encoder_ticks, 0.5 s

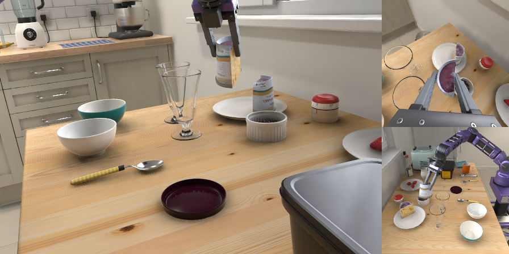R joints -144 -61 -94 99 -72 48 -161, 596 235 191, 40 43 -81, 72 -70 -1, 42. Torso joints 62. Camera 224 -433 293, 36 87 -34, 91 -40 -7
408,1358,982,3174,1226,2592,218,42,62

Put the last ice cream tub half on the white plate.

242,1237,897,3002,1171,2543,129,36,63
